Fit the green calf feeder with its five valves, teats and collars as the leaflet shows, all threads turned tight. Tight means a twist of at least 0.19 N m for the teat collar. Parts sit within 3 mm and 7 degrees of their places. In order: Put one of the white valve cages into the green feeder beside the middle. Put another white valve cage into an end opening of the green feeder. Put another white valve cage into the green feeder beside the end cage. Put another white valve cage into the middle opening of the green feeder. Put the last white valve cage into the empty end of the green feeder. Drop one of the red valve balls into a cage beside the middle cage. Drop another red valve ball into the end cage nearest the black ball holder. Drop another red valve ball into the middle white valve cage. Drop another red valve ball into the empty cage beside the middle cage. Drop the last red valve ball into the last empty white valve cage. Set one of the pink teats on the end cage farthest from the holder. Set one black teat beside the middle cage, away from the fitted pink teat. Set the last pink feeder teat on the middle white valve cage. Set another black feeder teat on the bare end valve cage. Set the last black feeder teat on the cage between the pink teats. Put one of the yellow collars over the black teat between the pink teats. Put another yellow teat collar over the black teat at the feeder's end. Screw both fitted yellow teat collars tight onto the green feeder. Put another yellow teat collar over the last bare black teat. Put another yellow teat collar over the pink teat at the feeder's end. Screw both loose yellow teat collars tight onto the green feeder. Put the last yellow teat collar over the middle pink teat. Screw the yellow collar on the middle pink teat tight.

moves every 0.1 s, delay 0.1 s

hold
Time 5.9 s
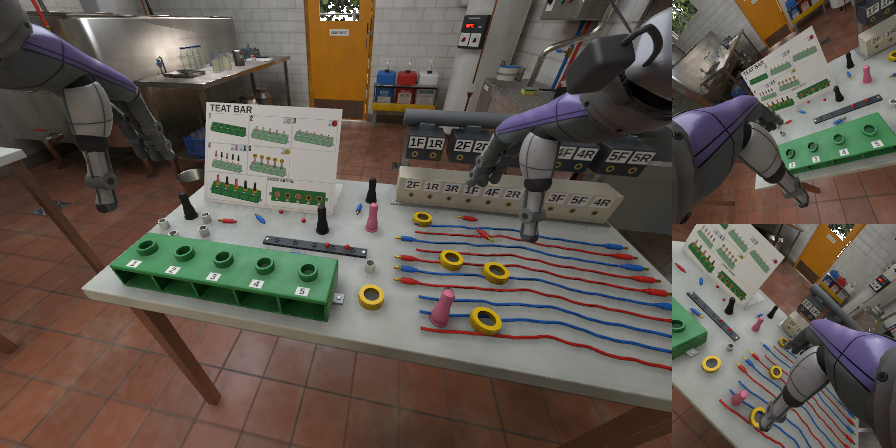C538 R551545317500600500493500600096t515488623i521606624m504606625r487607622e615529264 L444534315501600500507500400096t515512623i521394624m504394625r487393622e386517255 E496538

E503509
E508528
E514547
E515551
hold
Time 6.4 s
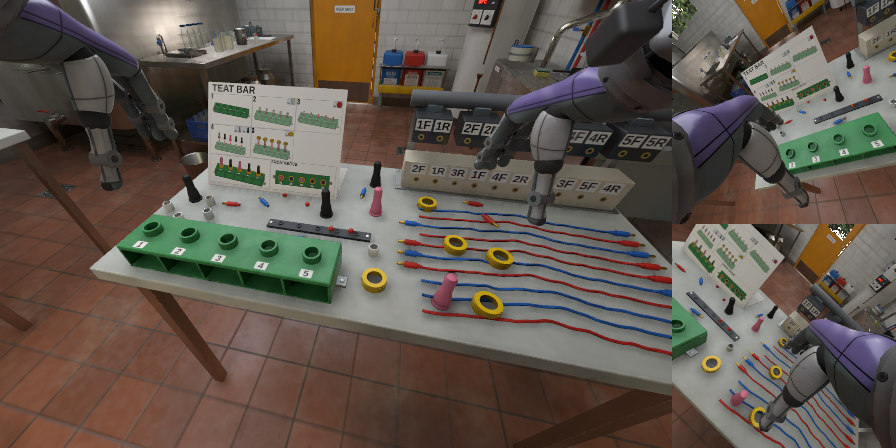C543 R553543317500600500495500600096t515488623i521606624m504606625r487607622e616527262 L446532317501600500505500400096t515512623i521394624m504394625r487393622e387515259 E498543

hold
hold
hold
hold
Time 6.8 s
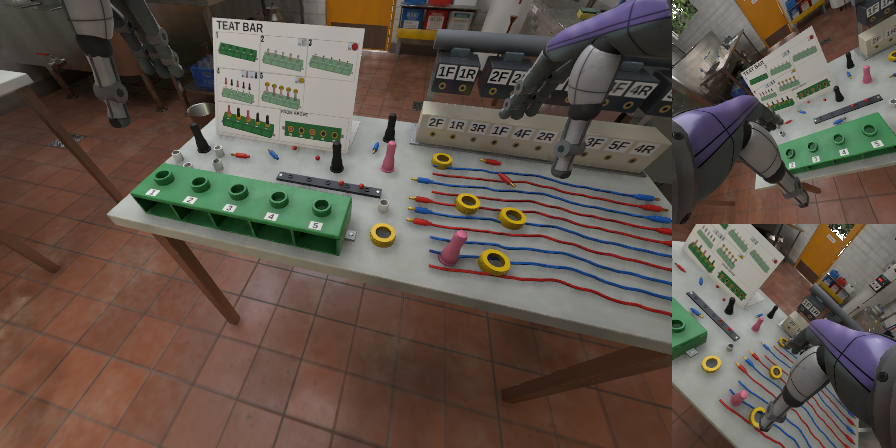C550 R556540316500600500499500600096t515488623i521606624m504606625r487607622e617524259 L450529320501600500501500400096t515512623i521394624m504394625r487393622e388512264 E500550

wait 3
Rr500497501
Ri501500500m501500500r500476499
Ri502500500m502500500r501442481
Ri502500500r502442455
Rr503465450
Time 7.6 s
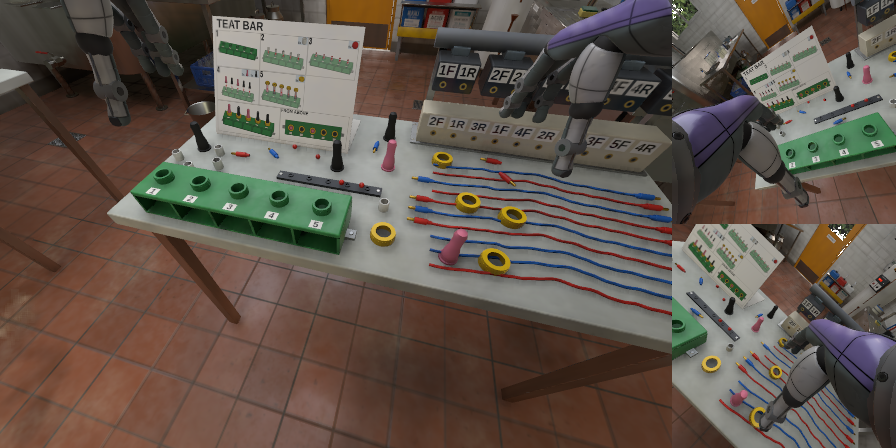C550 R556540316500600500499500600096t515488623i522605624m505606625r487574619e617524259 L450529320501600500501500400096t515512623i521394624m504394625r487393622e388512264 E500550

hold
Rr501499490
Rr500500495
Rr500501496
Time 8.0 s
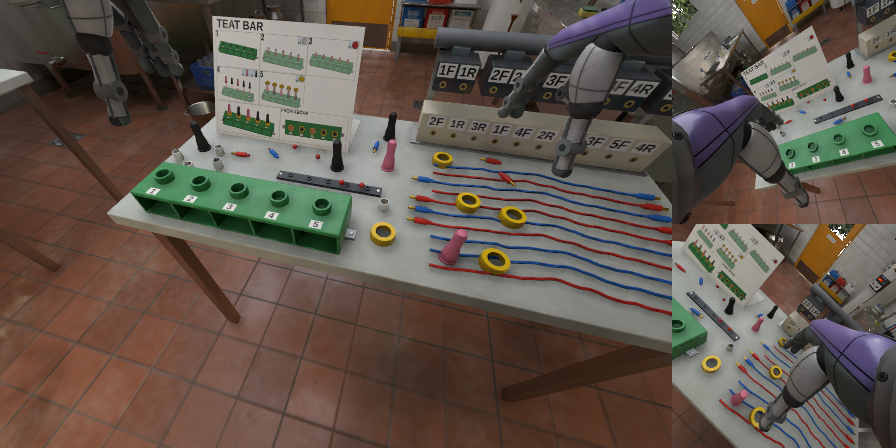C550 R556540316500600500499500600096t515488623i523606624m506606625r490539570e617524259 L450529320501600500501500400096t515512623i521394624m504394625r487393622e388512264 E500550

Lr500504501
Li501500500m501500500r500524499
Li502500500m502500500r501557481
Li502500500r502558455
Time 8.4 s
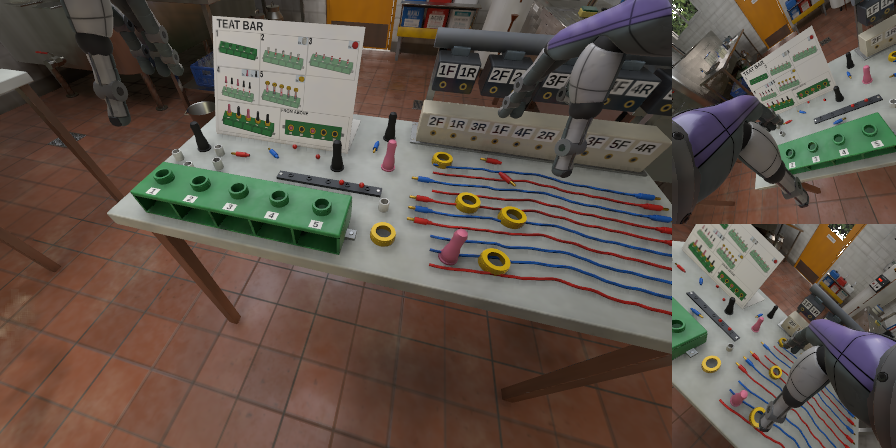C550 R556540316500600500499500600096t515488623i523606624m506606625r490540566e617524259 L450529320501600500501500400096t515512623i521394624m504394625r488402623e388512264 E500550

Lr503535451
hold
hold
Lr500500494
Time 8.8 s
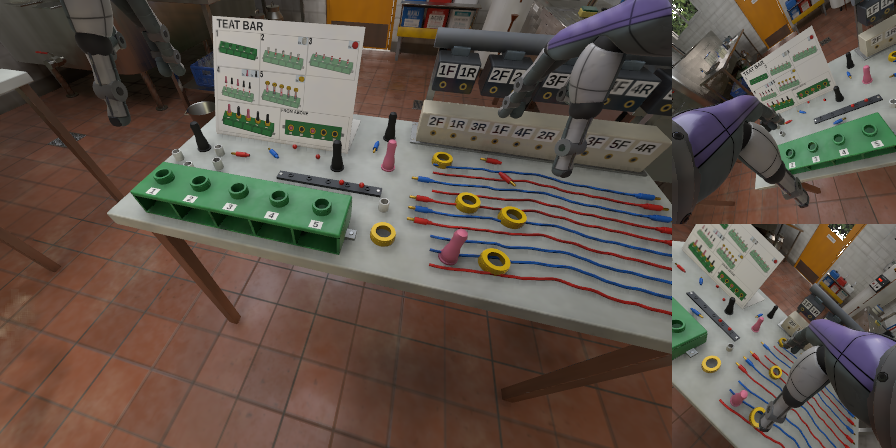C550 R556540316500600500499500600096t515488623i523606624m506606625r490540566e617524259 L450529320501600500501500400096t515512623i523394624m506394625r490460572e388512264 E500550

hold
B502504497
B505510492
B509517486
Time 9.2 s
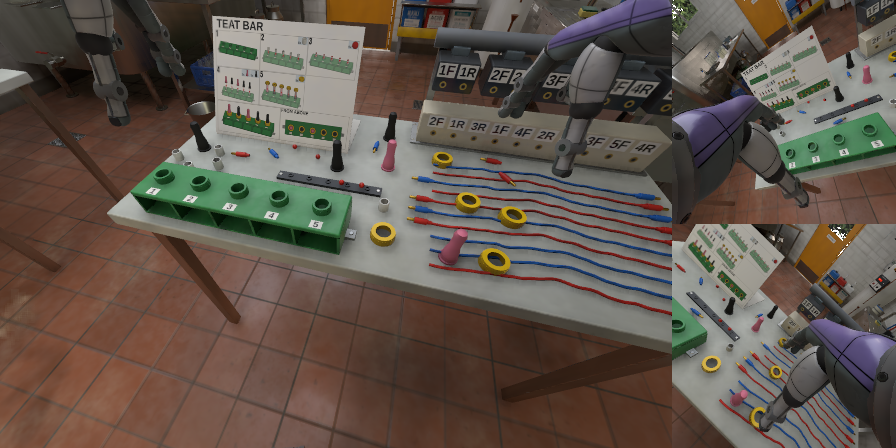C550 R556540316500600500499500600096t515488623i523606624m506606625r490540566e617524260 L449529320500600500501500400096t515512623i523394624m506394625r490460566e388512265 E500550

B512522481
B515527477
B518531474
B519534471
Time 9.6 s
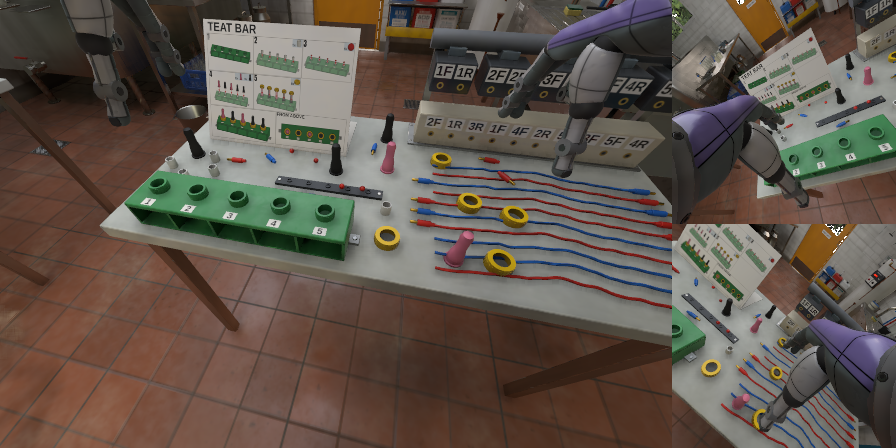C550 R556540316500600500499500600096t515488623i523606624m506606625r490540566e617524260 L450529320500600500501500400096t515512623i523394624m506394625r490460566e388512264 E500550

B520536470
B521537469
B521537469
B520536470
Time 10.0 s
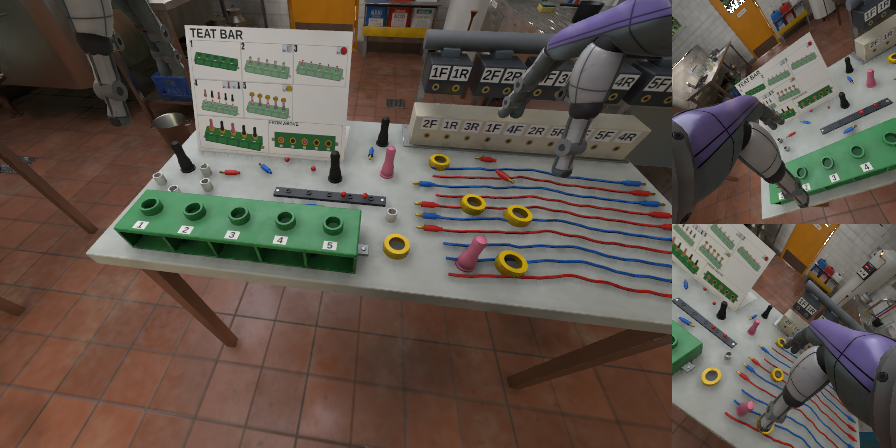C550 R556540316500600500499500600096t515488623i523606624m506606625r490540566e617524260 L450529320501600500501500400096t515512623i523394624m506394625r490460566e389512264 E500550

B518533472
B516529475
B514524479
B510519484
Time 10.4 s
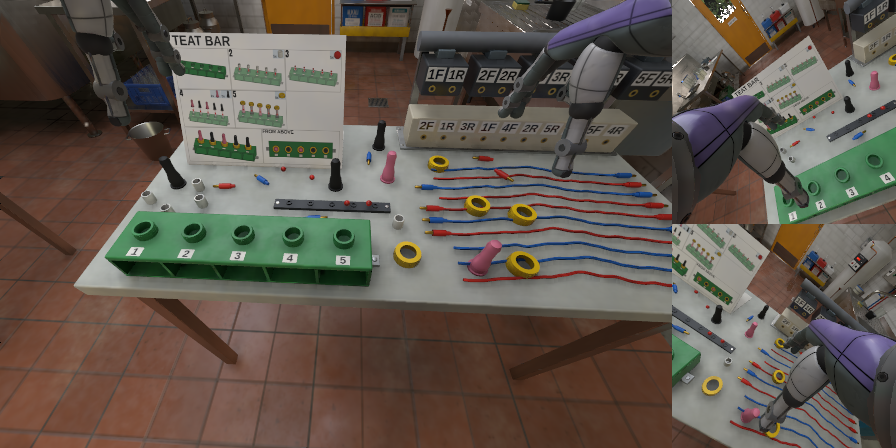C550 R556540316500600500499500600096t515488623i523606624m506606625r490540566e617524259 L450529320501600500501500400096t515512623i523394624m506394625r490460566e389512264 E500550

B507513489
B503507494
hold
hold
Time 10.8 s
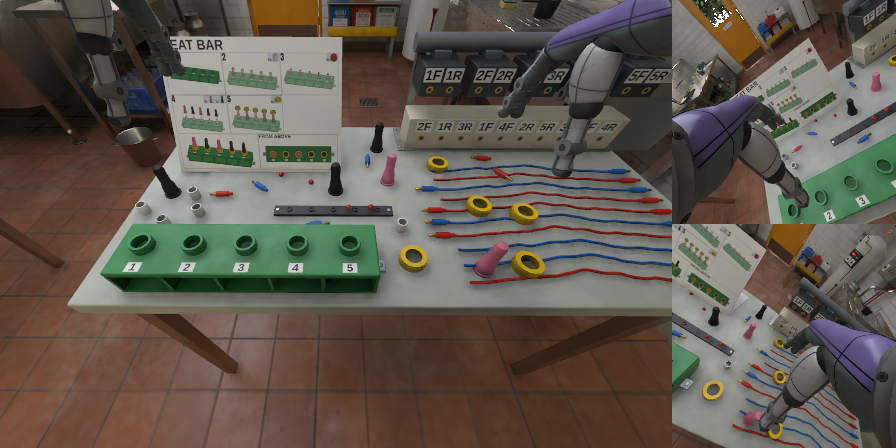C550 R556540316500600500499500600096t515488623i523606624m506606625r490540566e618524259 L450529320501600500501500400096t515512623i523394624m506394625r490460566e389512264 E500550

hold
hold
L498502502i500502501
L494510507500501500500t500494501i500509501m500506500
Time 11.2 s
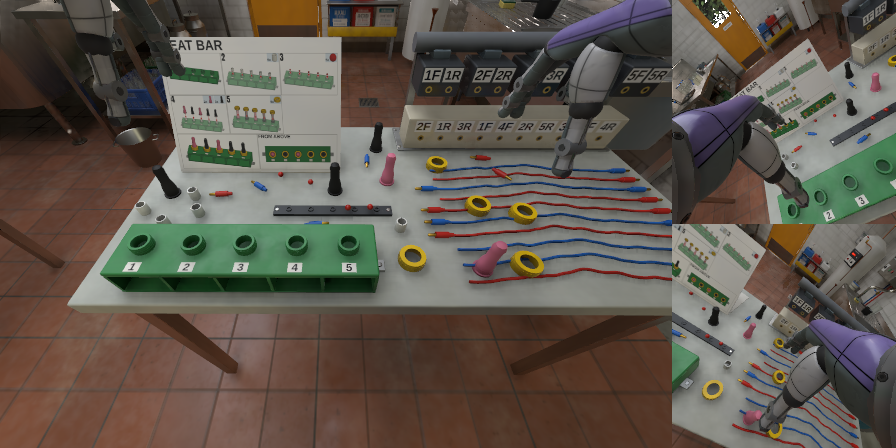C550 R556540316500600500499500600096t515488623i523606624m506606625r490540566e617524259 L450529320501600500501500400096t515512623i523394624m506394625r490460566e388512264 E500550

L488520514500503501500t500489501i500514501m500512500
L481530522500504501500t500488501i501512500m500512500
L476538529500505500500t500487500i501510500m500512500
L475540530500505500500t500488500i500511500m500512500
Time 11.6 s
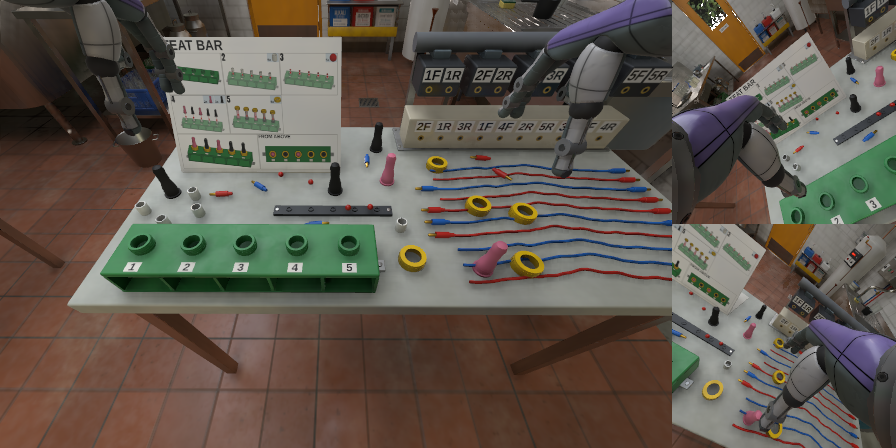C550 R556540316500600500499500600096t515488623i523606624m506606625r490540566e617524260 L445536326500600500498500400080t515502624i523408626m506405625r490460566e386517263 E500550

L474541530500505500500t500487500i500511500m500512500
L474542531501506500500t500488500i500511500m500512500
L474542531501506500500t500489500i500511500m500512500e497513496
L474542531501505500500t500491500i500506500m500507500
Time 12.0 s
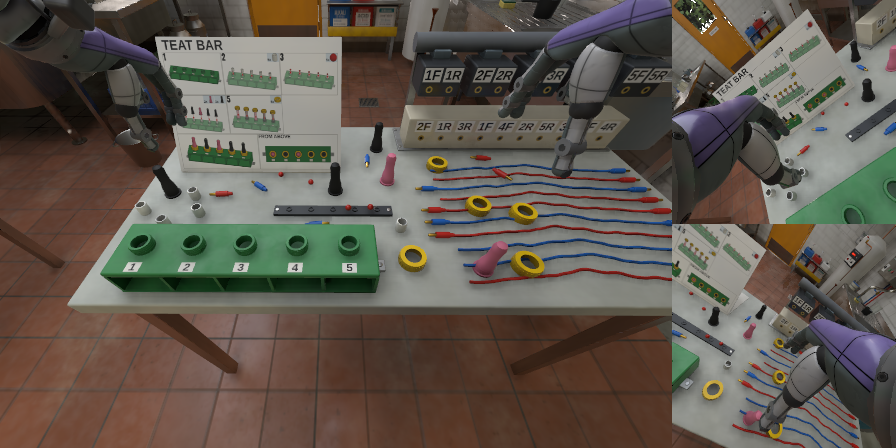C550 R556540316500600500499500600096t515488623i523606624m506606625r490540566e617524259 L434553338500600499490499401050t515486624i524422626m506420625r490460566e384525260 E500550

L475541530501505500500t500498500i500504500m500505500
L475542530500505500500t500497500m500503500
L476543529500505500500i500503500
L478544527501506499500t500492499i499505499m500504499r500499498
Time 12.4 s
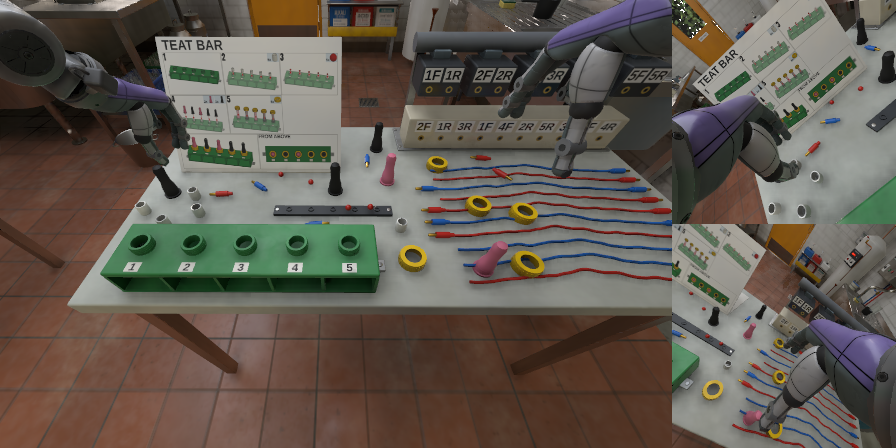C550 R556540316500600500499500600096t515488623i523606624m506606625r490540566e617524259 L423570351500600499482499402035t515479624i524429626m506429625r490460566e385530261 E500550

L480545525501506500500t500499500i500501500m500501500r500499500
L485539519501504500500i500498500r500500501
L492530512500503500500e507509507
L497516505t500501500e503502503
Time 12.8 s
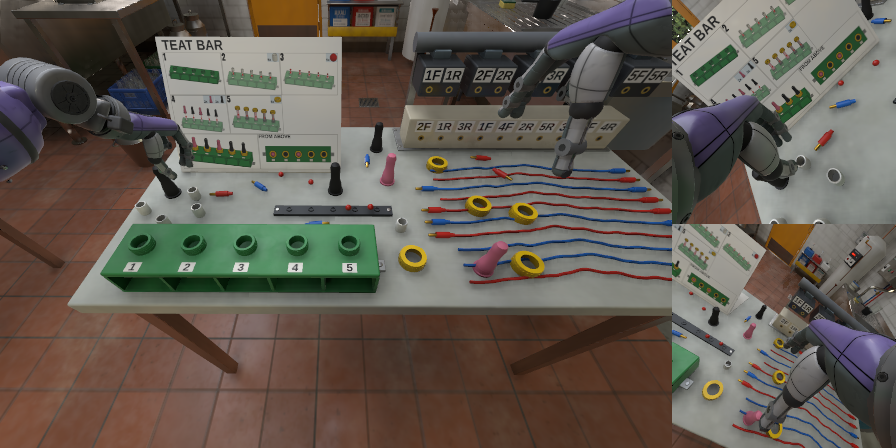C550 R556540316500600500499500600096t515488623i523606624m506606625r490540566e617524259 L415588360500600500475500403030t515476624i524431625m506431625r490459566e388537266 E500550

hold
hold
hold
hold
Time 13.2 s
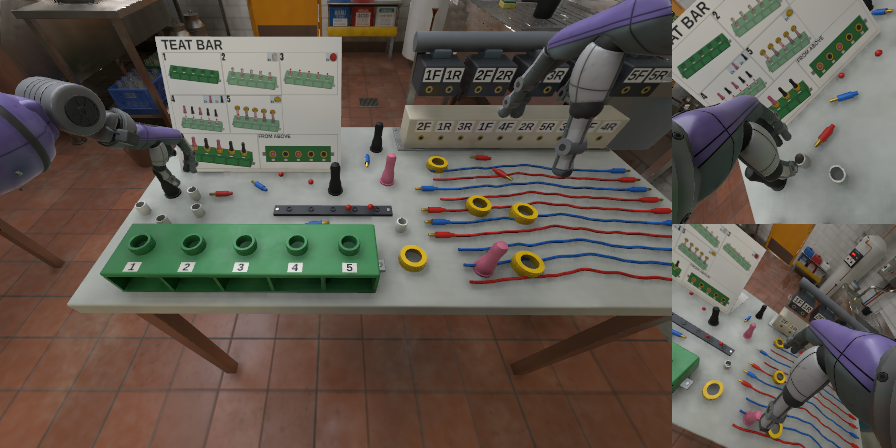C550 R556540316500600500499500600096t515488623i523606624m506606625r490540566e617524260 L414592362500600500474500403032t515477624i524430625m506430625r490460566e389538267 E500550

L501510501501500500500
L502519502
L502524501
L501522501
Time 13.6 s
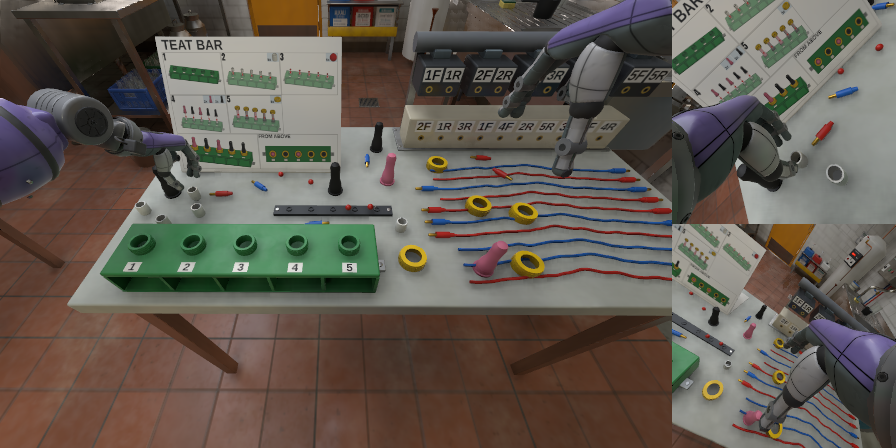C550 R556540316500600500499500600096t515488623i523606624m506606625r490540566e617524260 L415597362500600500474500403032t515477624i524430625m506430625r490460566e390539267 E500550

L500519500
L500514500
L500508499
L500503500
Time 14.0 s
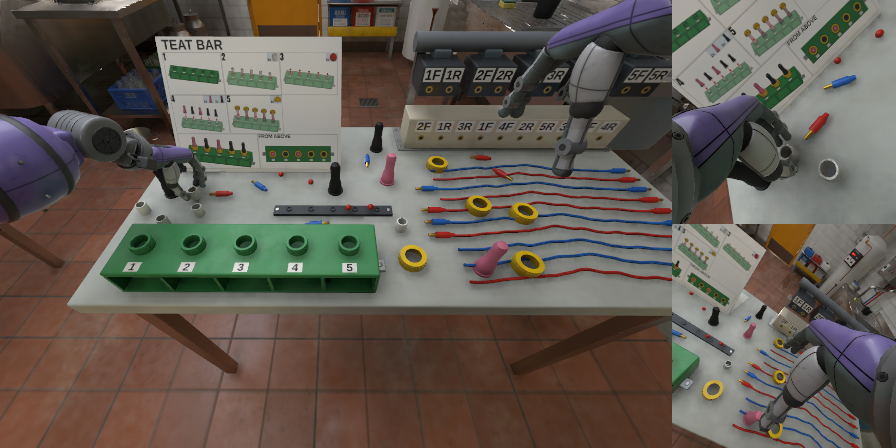C550 R556540316500600500499500600096t515488623i523606624m506606625r490540566e617524259 L415604362500600500474500403032t515477624i524430625m506430625r490460566e391542268 E500550

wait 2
Lt500497500i500503500m500503500
Lt500495500i500505500m500505500
Lt500495500i500505500
Lt500496500i500505500m501505500
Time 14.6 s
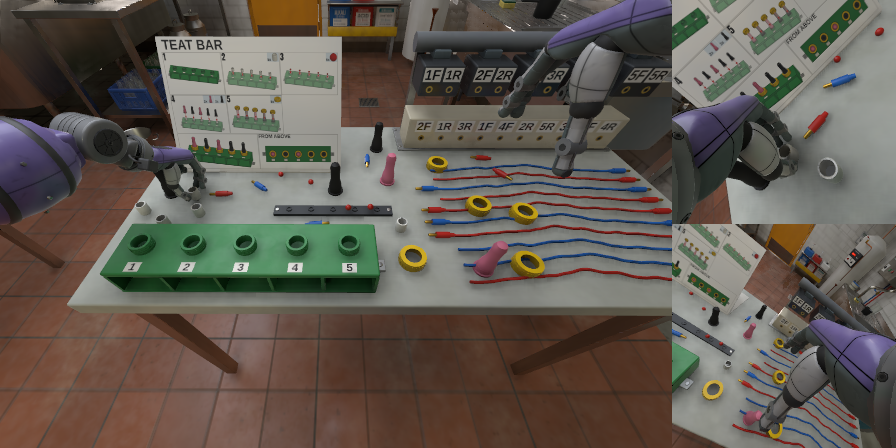C550 R556540316500600500499500600096t515488623i523606624m506606625r490540566e617524259 L415604362500600501474501403026t515474624i524432625m506433625r490460566e391543268 E500550

Lt500496500i500505500m501505500
Lt500496500i500505500m500505500
Lt500501500m500500499
Lt500494498i500502499m500503498r500500499
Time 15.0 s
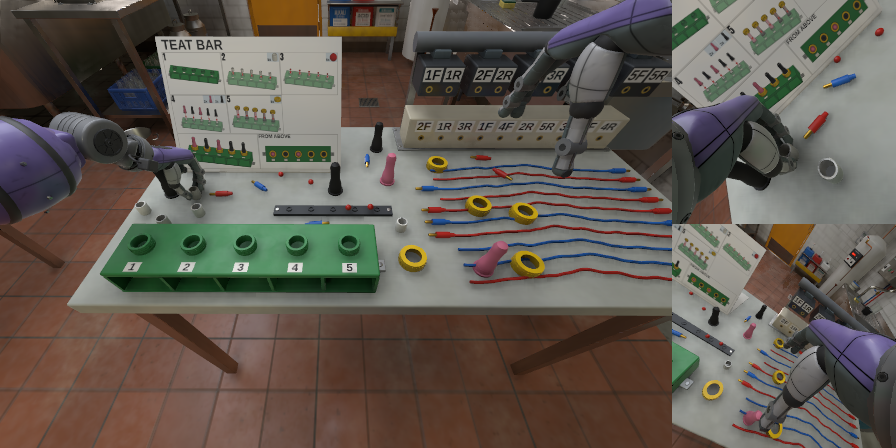C550 R556540316500600500499500600096t515488623i523606624m506606625r490540566e617524259 L415604362500600501474501403019t515471625i524438626m507438626r490460566e391543268 E500550

Lt501488496i499504498m500505497r500500497
L500498500t501486496i499505498m499506498
L502487499500503500500t501488497r500500497
L505474496500507500500i499506498r500500497
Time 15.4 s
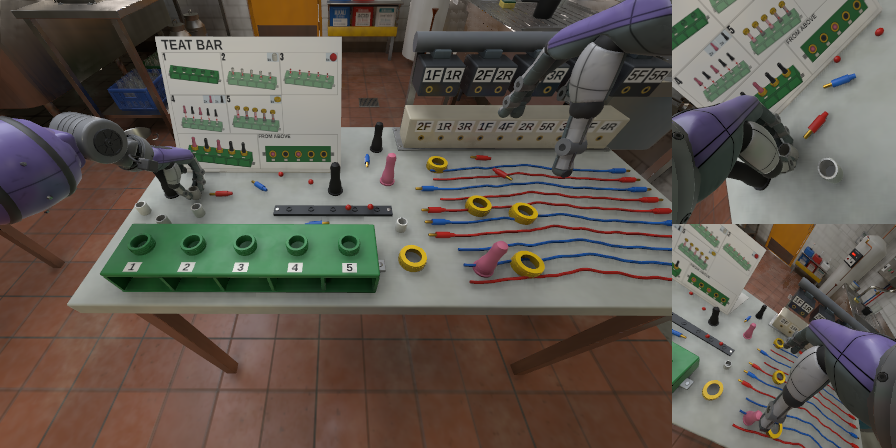C550 R556540316500600500499500600096t515488623i523606624m506606625r490540566e617524259 L415604362500600500474500403017t515470624i524438625m506438625r490460564e391543268 E500550

L516465488500510500500m500506498r500500497
L528463480500512500500t501488497r500500497
L538469474500513500500t501487496i499506498r500500497
L541476470499514500500m500507497e493489492
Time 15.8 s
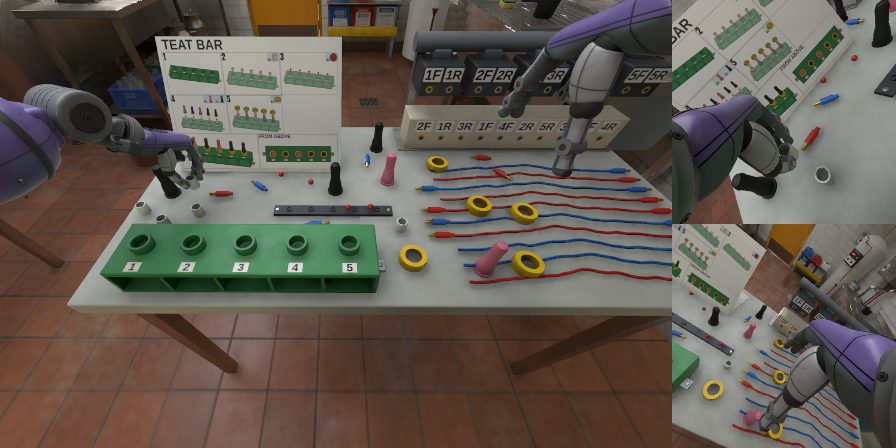C550 R556540316500600500499500600096t515488623i523606624m506606625r490540566e617524259 L421592358500600501462501408016t515470624i524439625m506438625r490460560e388539265 E500550

L545481468499514500500r500499498e495490494
L546485467499514500500r500499498e497494496
L545488467499513499500e499496499
L545488468499513499500t500487496i499507498r500499499
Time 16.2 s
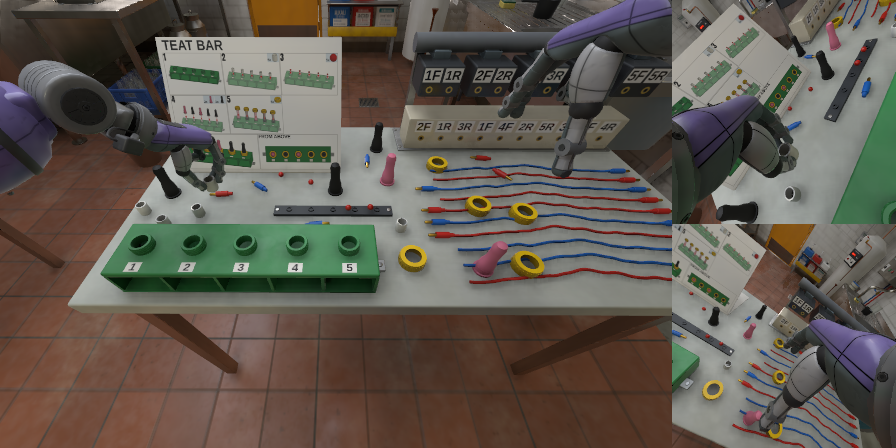C550 R556540316500600500499500600096t515488623i523606624m506606625r490540566e617524259 L439583345499600501445500417016t516469624i524439625m506438625r490459557e386535263 E500550

L546488468500514499500
L547489467500514500500
L546490467499514500500r500499499
L546491467499514500500
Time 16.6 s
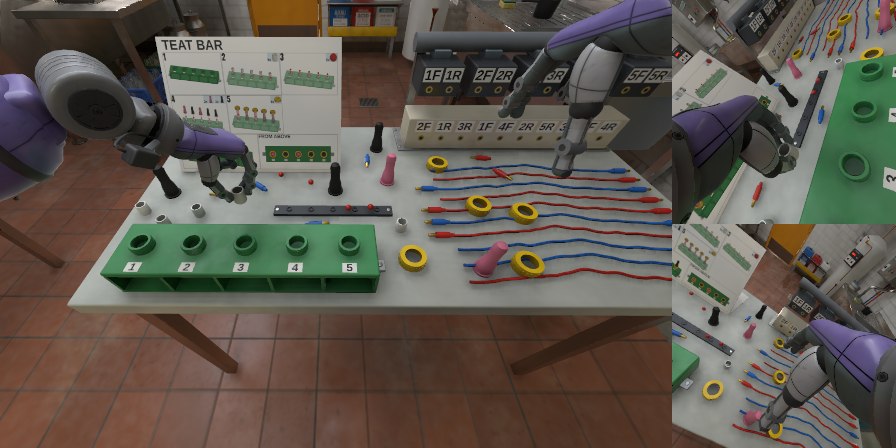C550 R556540316500600500499500600096t515488623i523606624m506606625r490540566e617524259 L458578332500600501430501429016t515469624i524439625m506438625r490458556e387534264 E500550

L546494468500513499500e512497516
L544499469500513499500
L535507475499511500500
L522513484499508500500
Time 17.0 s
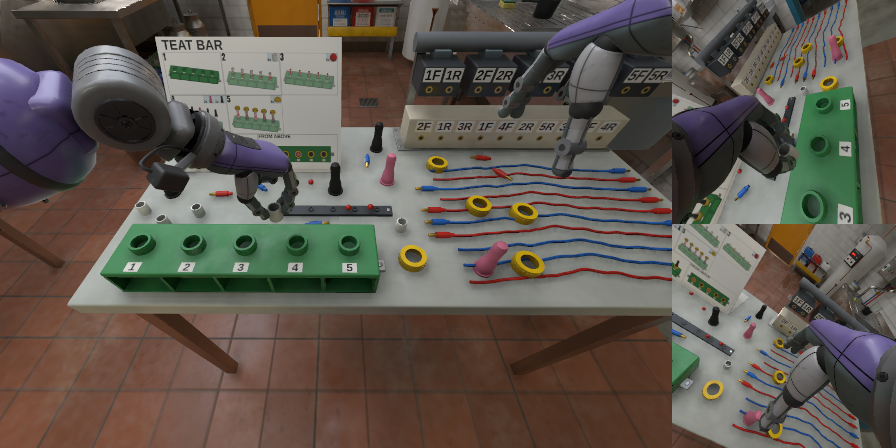C550 R556540316500600500499500600096t515488623i523606624m506606625r490540566e617524260 L477576319500600501417501444016t515469624i524439625m506438625r490457555e391534270 E500550

L510510492
L503504497500502499500
hold
hold
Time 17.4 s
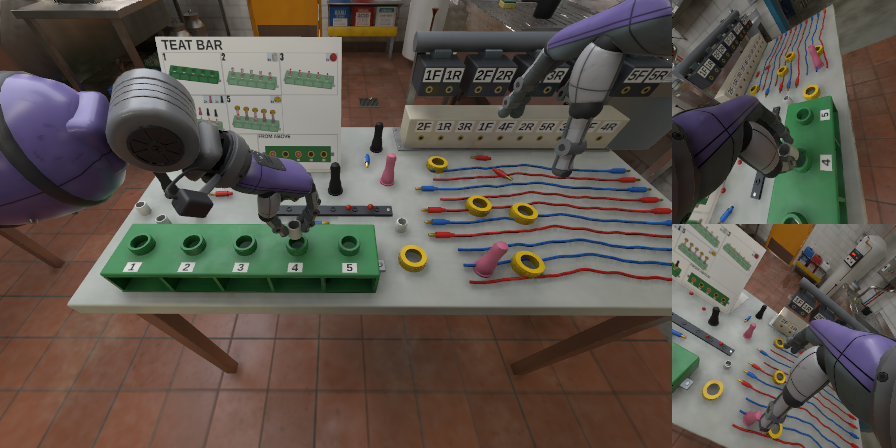C550 R556540316500600500499500600096t515488623i523606624m506606625r490540566e617524259 L483579314500600500413500450016t515469624i524439625m506438625r490457555e394536273 E500550

L500507501
L500514500
L500516500
L500513500
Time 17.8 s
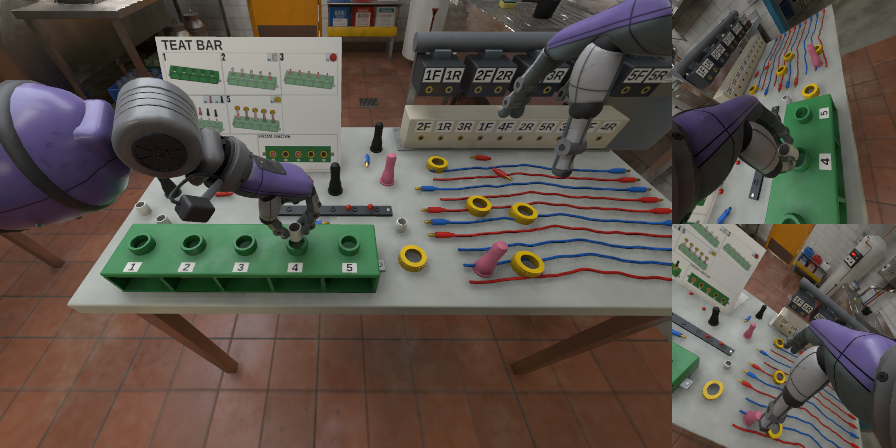C550 R556540316500600500499500600096t515488623i523606624m506606625r490540566e617524259 L483582315501600500413501450016t515469624i524439625m506438625r490457555e393537273 E500550

L500511500
L500510500
L500506500
L500503500500500501500
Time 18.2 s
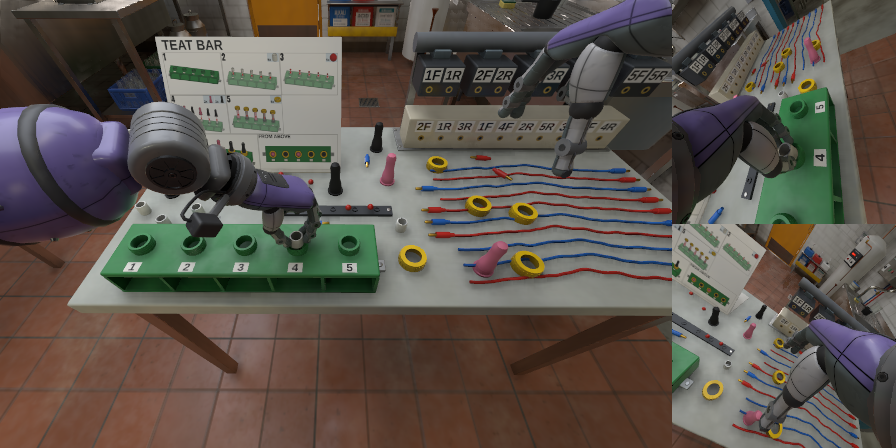C550 R556540316500600500499500600096t515488623i523606624m506606625r490540566e617524259 L483587314501600500413501450016t515470624i524439625m506439625r490457555e394539272 E500550

hold
Lm500506498
Lt500490498i499504499m500504499
Lt500496499i500501499m500501499
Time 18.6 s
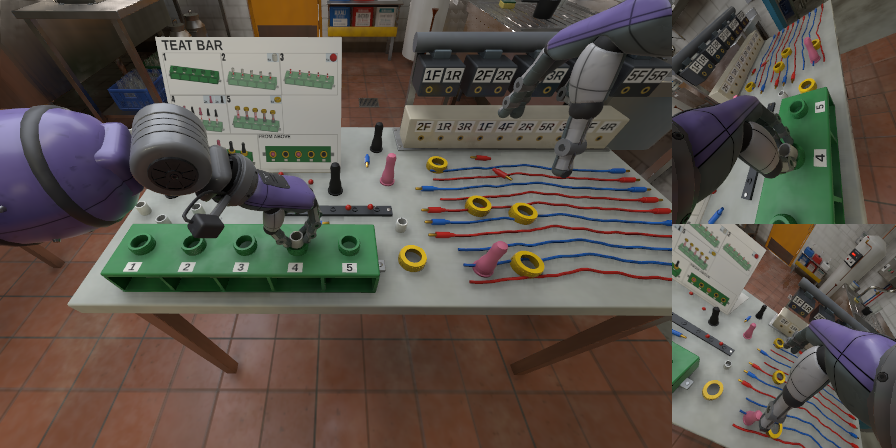C550 R556540316500600500499500600096t515488623i523606624m506606625r490540566e617524260 L483587315500600501413501450016t515470624i524440625m506439625r490457555e394539272 E500550

Lt500501500i500499500m500499500
Li500498500
Lt500501499i500497500m500498500
Lt500501499m500497500
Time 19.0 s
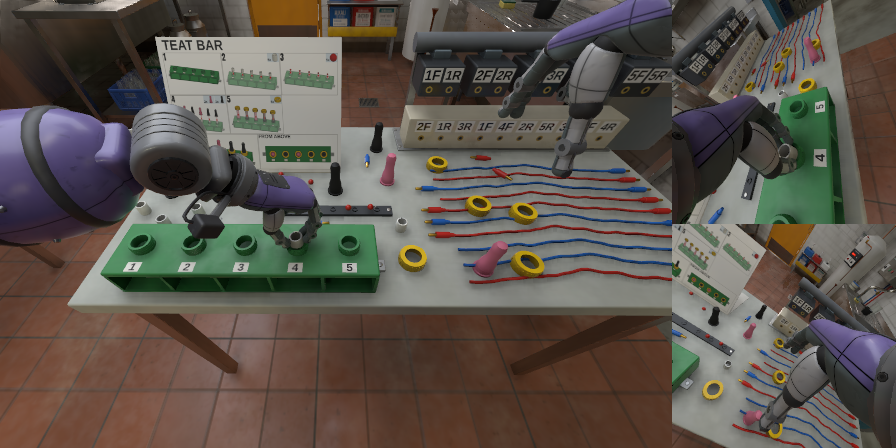C550 R556540316500600500499500600096t515488623i523606624m506606625r490540566e617524260 L483587315500600501413501450019t515473624i524439624m506438625r490457555e394539272 E500550

Lt500505500i500493501m500492501r500501502
Lt500506501i500494501m500490502r500501505
L499500500499499500500t500504501i500495501m500489502r500503506
L496490502499496500500t500500501r500502506
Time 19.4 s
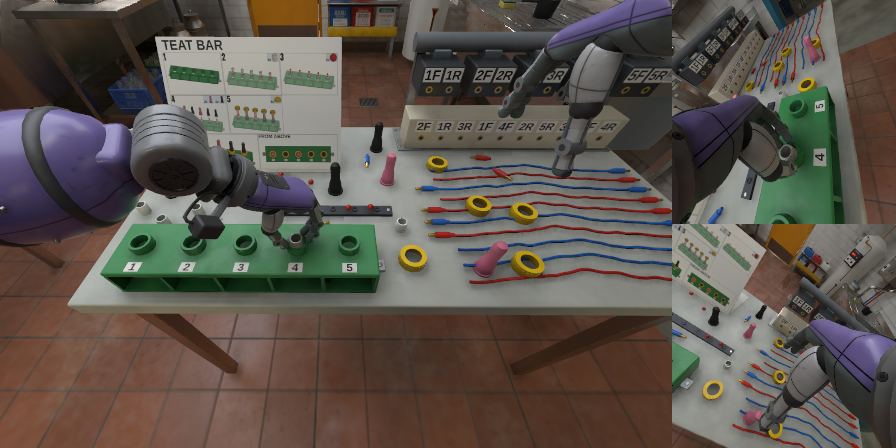C550 R556540316500600500499500600096t515488623i523606624m506606625r490540566e617524260 L483587314500600501413500450029t515477624i524432625m506434624r490458558e394540272 E500550

L490479504500492500500t500499500m500499500r500501505
L474479510500488500500m500503500r500500504
L458487516500485500500e481488477
L449494520500484500500e479490472
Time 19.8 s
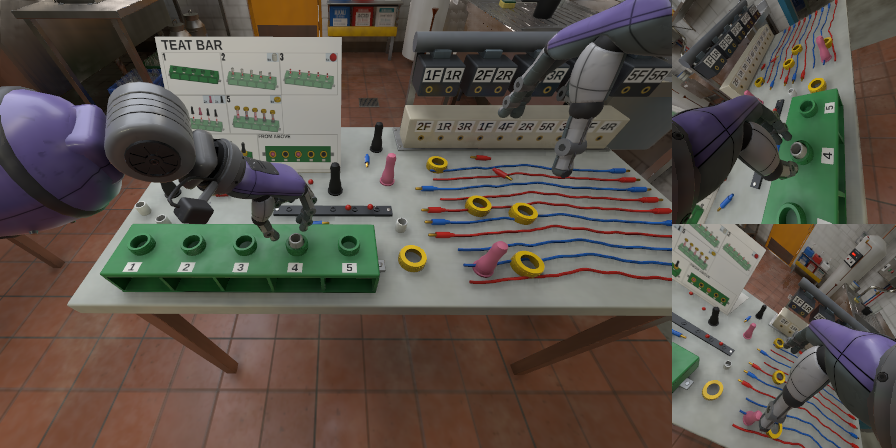C550 R556540316500600500499500600096t515488623i523606624m506606625r490540566e617524259 L478581316500600500419500442033t515477625i524430626m506428626r490460565e391537270 E500550

L446498521500484500500e481492472
L446502521500484500500
L448503521500484500500
L447503521500484501500
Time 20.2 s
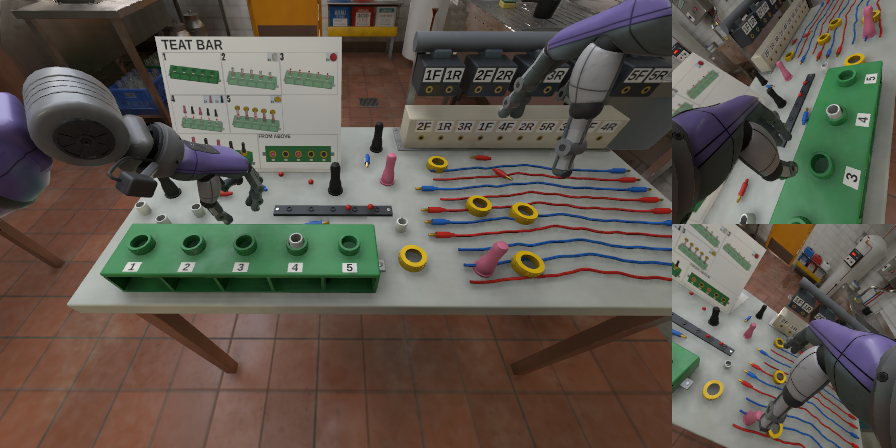C550 R556540316500600500499500600096t515488623i523606624m506606625r490540566e617524259 L456580324501600500434500425032t515477624i524430626m506430626r490460566e383533258 E500550

L446503521500484501500
L446503521500484501500
L447503521500484500500
L447504521500484500500
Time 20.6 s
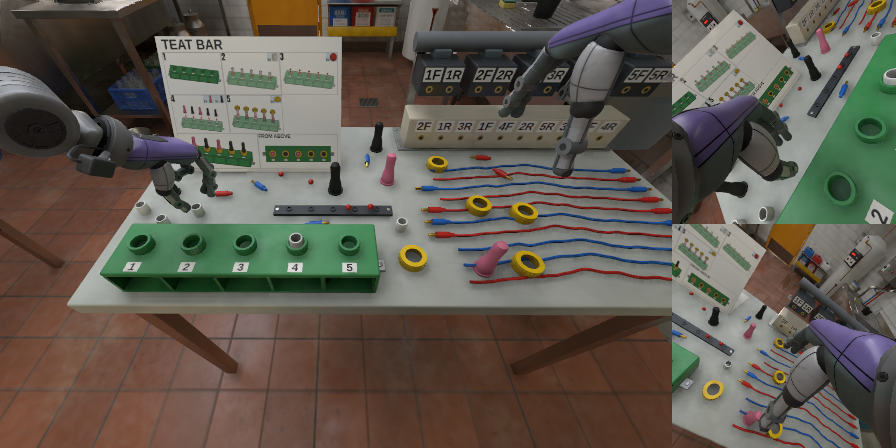C550 R556540316500600500499500600096t515488623i523606624m506606625r490540566e617524259 L434581333500600500453500412032t515477624i524430626m506430626r490460566e380533251 E500550

L447504521500484500500
L448505521501484501500e499497498
L448506520501484501500
L448509520500484501500
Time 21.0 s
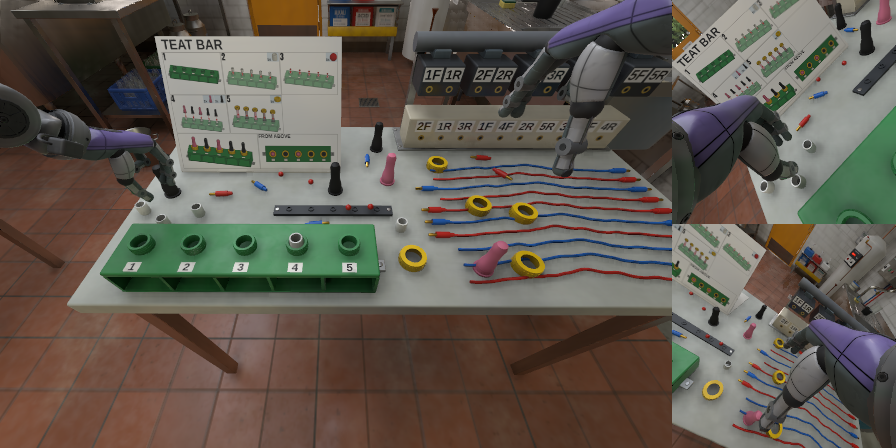C550 R556540316500600500499500600096t515488623i523606624m506606625r490540566e617524259 L412583341501600500474500403032t515477624i524430626m506430626r490460566e379533249 E500550

L452514519500485500500
L464518515500487501500
L478519509501490501500
L490512504
